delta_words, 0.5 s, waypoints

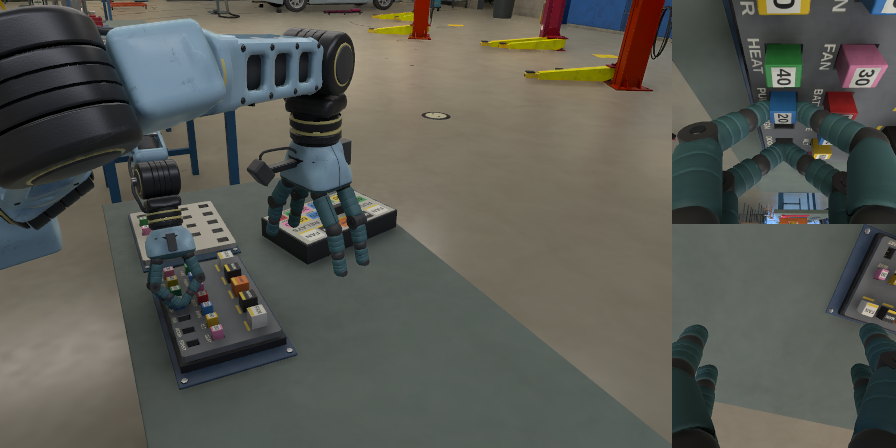R -20 325 588, 0 100 0, -68 0 73, 112, tips 19 -66 131, 19 66 131, -19 66 131, -19 -66 131. L -268 558 779, 19 89 -41, 91 0 42, 11, tips 19 13 129, 19 -14 130, -19 -5 126, -19 4 127. Base. Camera 599, 1 46 89, 100 -2 0

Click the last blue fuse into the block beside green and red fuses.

R right 2 down 1 L right 1 away 2 tipaway 0 close 11t500470481i500546462m500533471r500467470 B500500500
